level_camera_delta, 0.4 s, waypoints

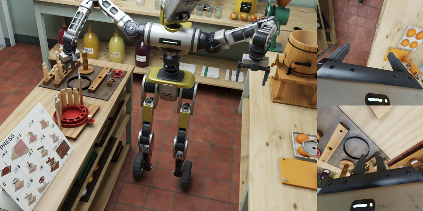R -465 1088 1779, -12 98 13, -73 0 -69, 28. L 465 847 1353, 0 100 0, 98 0 -21, 110. Base. Camera 1273, 3 60 80, 100 -5 0

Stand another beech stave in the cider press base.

R500500500500500500500 L500500501500500500500 B402500499
